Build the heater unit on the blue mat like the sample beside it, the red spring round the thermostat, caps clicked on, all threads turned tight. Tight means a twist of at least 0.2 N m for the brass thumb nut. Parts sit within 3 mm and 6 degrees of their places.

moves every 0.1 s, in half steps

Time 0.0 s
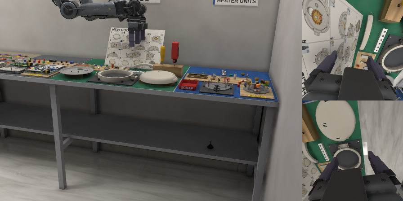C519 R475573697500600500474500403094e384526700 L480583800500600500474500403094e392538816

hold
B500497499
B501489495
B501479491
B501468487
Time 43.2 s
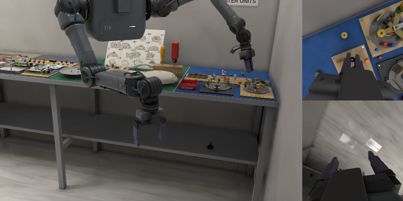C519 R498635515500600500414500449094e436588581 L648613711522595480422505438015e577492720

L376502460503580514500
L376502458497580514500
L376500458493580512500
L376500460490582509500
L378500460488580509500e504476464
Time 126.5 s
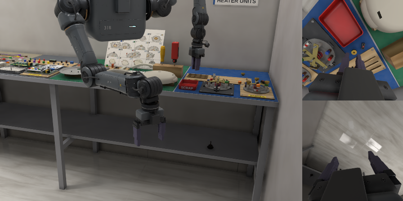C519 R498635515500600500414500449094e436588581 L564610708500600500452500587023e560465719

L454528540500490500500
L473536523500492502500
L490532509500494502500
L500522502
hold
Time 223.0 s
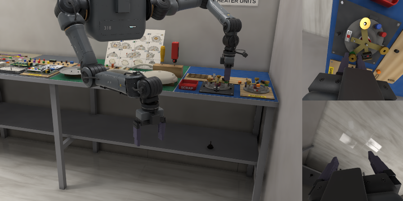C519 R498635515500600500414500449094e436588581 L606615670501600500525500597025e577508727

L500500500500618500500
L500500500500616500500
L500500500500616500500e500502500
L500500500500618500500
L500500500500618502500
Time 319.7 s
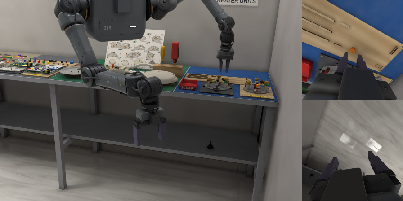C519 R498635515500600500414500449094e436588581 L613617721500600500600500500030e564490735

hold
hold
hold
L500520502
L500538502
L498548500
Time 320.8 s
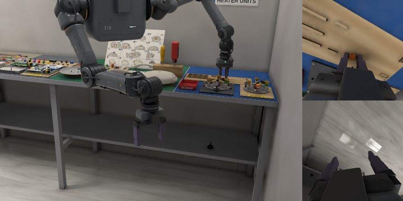C519 R498635515500600500414500449094e436588581 L613629721500600500600500500030e570498733

hold
L498500500500500500480
hold
L500500500
hold
hold
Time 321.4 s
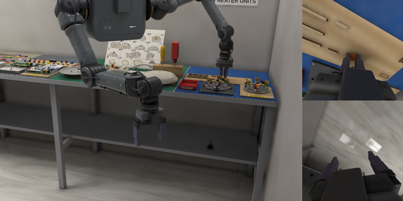C519 R498635515500600500414500449094e436588581 L613629721500600500600500500019e570498733

hold
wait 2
L500476500e488488509
L498450498e475472515
L495426484
L488418461
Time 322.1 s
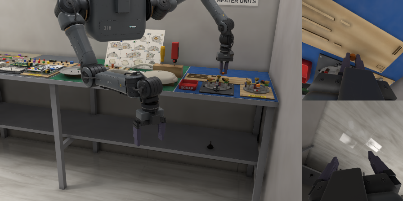C519 R498635515500600500414500449094e436588581 L612619720500600500600500500019e565492735

L475446429
L465482402500502502500
L459498390
L459500388e522528493
L459502388500502500500
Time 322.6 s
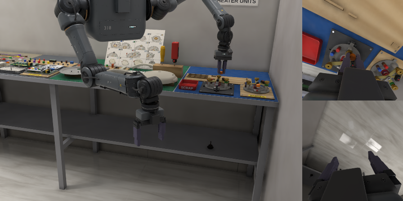C519 R498635515500600500414500449094e436588581 L602612691500600500600500499019e566491734

L459502388
L461502392
L463500398
L468500414
L475500431500502500500
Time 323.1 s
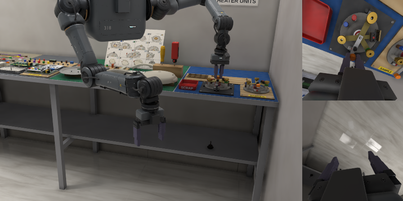C519 R498635515500600500414500449094e436588581 L592612664500600500600500498019e577504727

L484502451
L491506472
L495504488
L498502498
hold
hold
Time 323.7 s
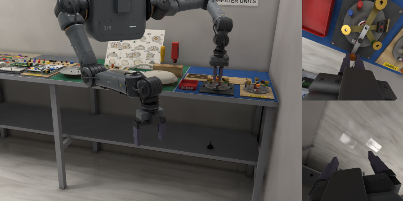C519 R498635515500600500414500449094e436588581 L590613658500600500600500498019e580510723

L500500500
hold
L500496500
L504478508
L509462522500498500500
L521478559500492500500
L535502596500488500500e454436544
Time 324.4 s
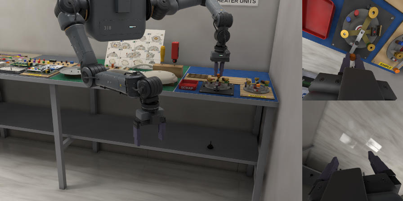C519 R498635515500600500414500449094e436588581 L592608665500600500600500501019e576503727

L540514616500486500500e452442538
L542514618500486500500e456450530
L542514616500486500500e463462524
L542516618500486500500
L542516618500488500500
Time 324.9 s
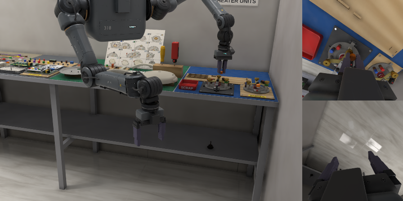C519 R498635515500600500414500449094e436588581 L604612697500600500599500514019e565491735

L540516614500488500500
L535520598500488500500
L528528577500488498500
L516538543500492498500
L505540514500494500500
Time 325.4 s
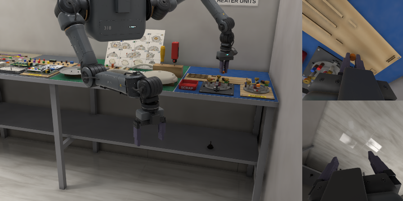C519 R498635515500600500414500449094e436588581 L612618721500600500597500524019e565492736

L502528500
L502512500
L500504500
hold
hold
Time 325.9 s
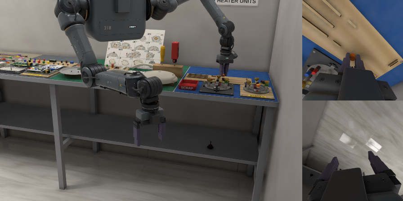C519 R498635515500600500414500449094e436588581 L613623721500600500597500525019e567495735

hold
hold
L498504500
L498508500
L500510500
L502510500e502512504
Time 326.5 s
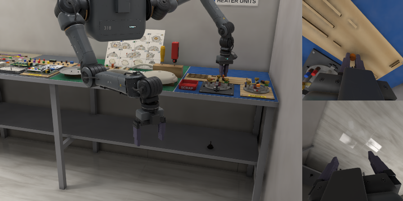C519 R498635515500600500414500449094e436588581 L613624721500600500597500525019e567495735

L502510500
L500510500
L500510500
L500510500
L500510500
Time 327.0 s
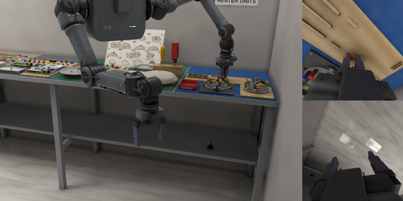C519 R498635515500600500414500449094e436588581 L613627721500600500597500525019e568498735

L500510500
L500510500
L500510500
hold
L500500500
hold
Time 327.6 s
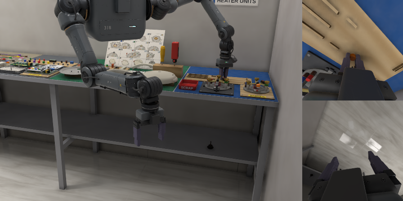C519 R498635515500600500414500449094e436588581 L613629721500600500597500525019e569499734

hold
hold
hold
hold
L500500500500500500511
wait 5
L498496500
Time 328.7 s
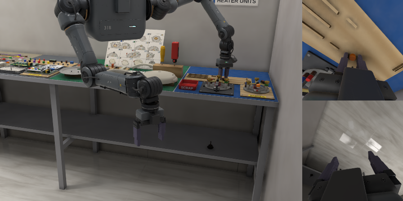C519 R498635515500600500414500449094e436588581 L613629721500600500597500525030e569499734

L498478500500506500500
L500462502500514500500
L502454502500524500500
L500454502500532500500
L498464500500526500500
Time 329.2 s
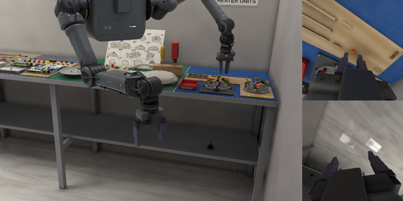C519 R498635515500600500414500449094e436588581 L613618721500600500600500506030e566492735

L500478500500516500500
L500492500500508500500
L500496500
hold
L500500500500500500500
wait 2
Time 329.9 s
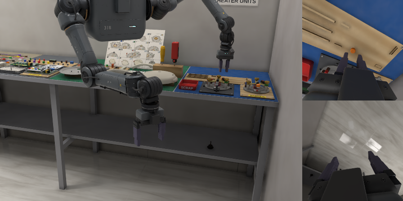C519 R498635515500600500414500449094e436588581 L613616721500600500600500500030e564489735

L502520500
L502540500
L500548498
L498546500
L500536498
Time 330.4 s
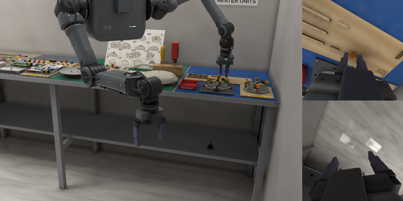C519 R498635515500600500414500449094e436588581 L613626721500600500600500500030e569495733

L500522500
L500510500
hold
hold
L500500500500500500480
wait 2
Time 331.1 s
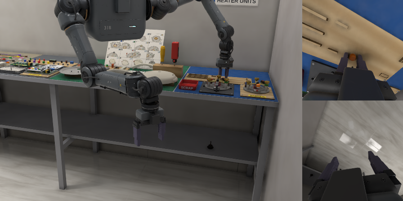C519 R498635515500600500414500449094e436588581 L613629721500600500600500501030e570497733

hold
hold
hold
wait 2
L500476500e488488509
L498450498e475470515
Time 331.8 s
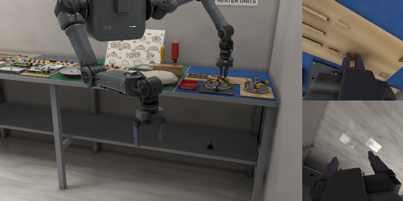C519 R498635515500600500414500449094e436588581 L613627721500600500600500500019e569496734

L495426484e469456513
L488420463e468452508
L475446431500502500500e482472503
L463480402
L459498390
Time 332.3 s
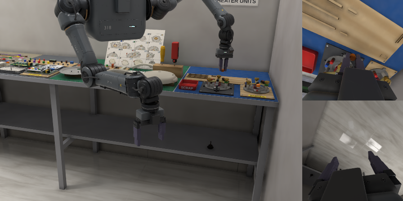C519 R498635515500600500414500449094e436588581 L607612706501600500600499500019e563488735

L459502388
L459502390
L459500390500502500500
L461500392
L463500398
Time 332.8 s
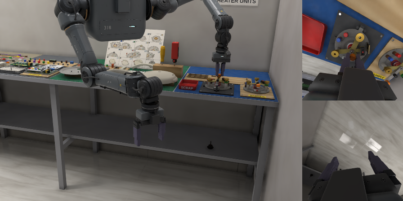C519 R498635515500600500414500449094e436588581 L596612676501600500600499499019e572497730

L468500414
L475502431500502500500
L484504453
L489504471
L497504488
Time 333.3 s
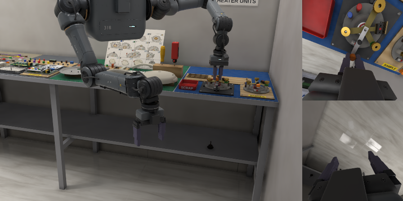C519 R498635515500600500414500449094e436588581 L590612659501600500600499498019e580509723

hold
hold
hold
L502478508
L507460522500498500500e481470523
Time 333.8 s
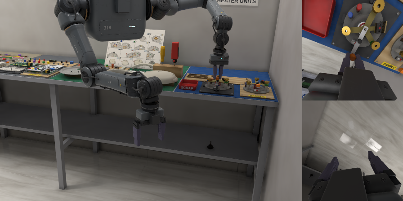C519 R498635515500600500414500449094e436588581 L590609660501600500600499498019e579508724

L523476561500492502500e466452534
L535502598500488502500
L540514616500486500500
L542514618500486500500
L542514616500486500500
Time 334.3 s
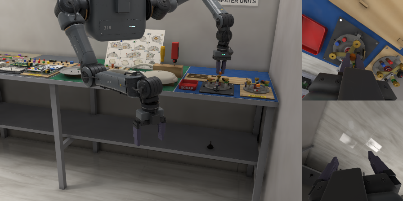C519 R498635515500600500414500449094e436588581 L599610684500600500600500509019e569493733

L542516616500488498500
L542516616500488498500e477486517
L540516614500486500500e483496515
L535520598500486500500
L528528577500490500500
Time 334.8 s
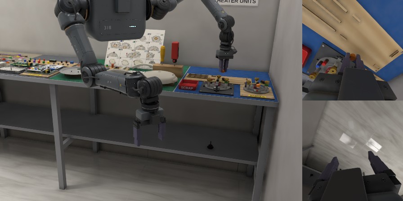C519 R498635515500600500414500449094e436588581 L611616718500600500597500522019e563490736

L516538545500492500500
L505540516500494498500
L500528500
L500512498502498500500
L502504500
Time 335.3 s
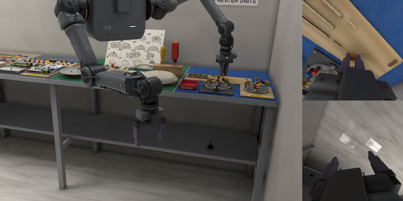C519 R498635515500600500414500449094e436588581 L613623721500600500597500526019e567494735

L500502500500500500500
hold
hold
hold
L500504500
L500508500
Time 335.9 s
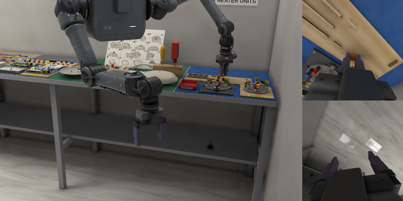C519 R498635515500600500414500449094e436588581 L613623721500600500597500526019e567495735

L500510500
L500510500
L500510500
L500510500
L500510500
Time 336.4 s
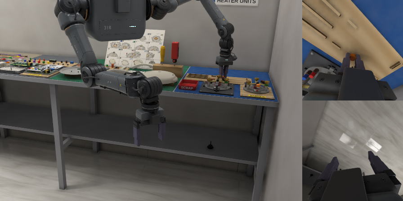C519 R498635515500600500414500449094e436588581 L613626721500600500597500526019e568496735

L500510500
L500510500
L500510500
L500510500
L500508500
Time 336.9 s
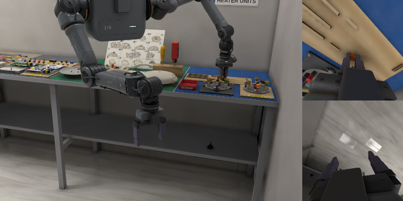C519 R498635515500600500414500449094e436588581 L613629721500600500597500526019e569498734

L500506500
L500500500
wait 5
L500500500500500500511
hold
hold
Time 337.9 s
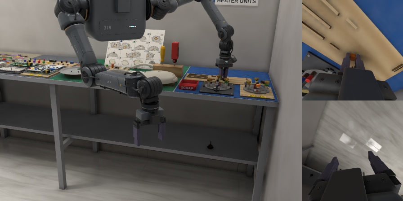C519 R498635515500600500414500449094e436588581 L613629721500600500597500526021e569498734

hold
hold
L500488498
L500470498
L500458500
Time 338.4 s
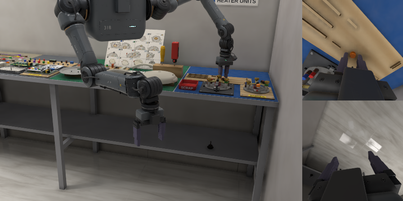C519 R498635515500600500414500449094e436588581 L613625721500600500597500526030e568496734

L500452500
L500458498
L500470500
L500484500
hold
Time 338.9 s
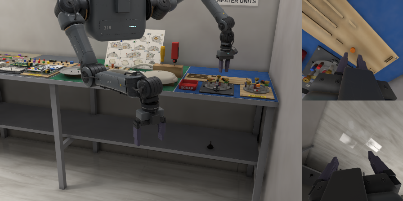C519 R498635515500600500414500449094e436588581 L613616721500600500597500526030e564490736

hold
L500504500
L500520500
L500536502
L498546502
